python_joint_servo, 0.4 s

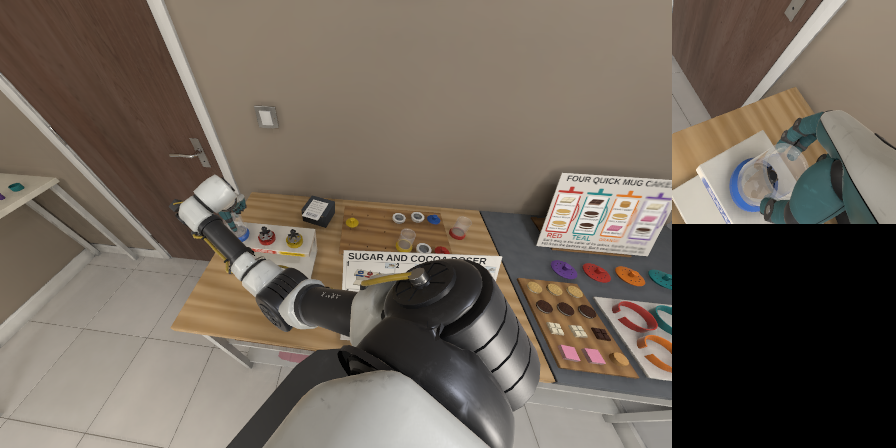R joints 41 -6 68 -23 -77 30, 643 -229 214, 0 1 -100, 88 -48 0, 50, tips 15 16 124, 24 80 125, 6 80 125, -9 40 62, -21 39 56. Torso joints 455. Base. Head -49 47. Camera 45 -62 757, 45 -51 -73, -75 -66 0
arm.servo_j([0.723, -0.102, 1.186, -0.396, -1.346, 0.524])
arm.gripper.move(0.050)
arm.move_thumb(0.015, 0.016, 0.124)
arm.move_index(0.024, 0.080, 0.125)
arm.move_middle(0.006, 0.080, 0.125)
arm.move_ring(-0.009, 0.040, 0.062)
arm.move_little(-0.021, 0.039, 0.056)
torso.move(0.455)
base.move(0.000, 0.000, 0.000)
head.move(-0.854, 0.818)

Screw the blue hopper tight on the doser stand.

arm.servo_j([0.930, -0.170, 0.727, -0.734, -1.525, 1.355])
arm.gripper.move(0.036)
arm.move_thumb(0.016, 0.026, 0.123)
arm.move_index(0.023, 0.073, 0.125)
arm.move_middle(0.006, 0.074, 0.124)
arm.move_ring(-0.010, 0.040, 0.058)
arm.move_little(-0.021, 0.040, 0.054)
